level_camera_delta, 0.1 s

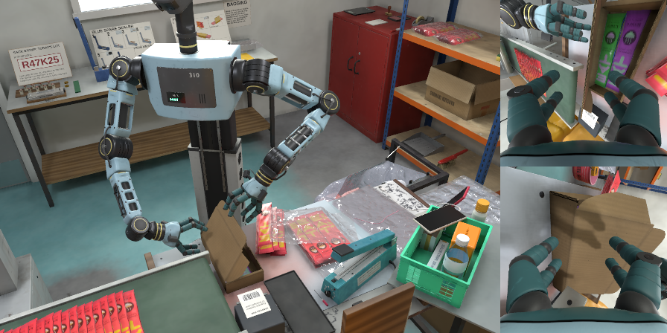R -230 1028 1087, 85 46 25, 35 -86 38, 70, tips 19 -43 131, 19 43 131, -19 43 131, -19 -43 131. L -82 901 1067, -61 74 -27, 64 67 38, 66, tips 18 41 131, 19 -41 131, -19 -41 131, -19 41 131. Base. Camera 1114, -3 56 83, 100 5 0

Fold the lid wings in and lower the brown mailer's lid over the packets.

R485495523486505513499t500500500m500500500 L508495488513481504501t500500500i500499500m500499500r500501500 B500500500
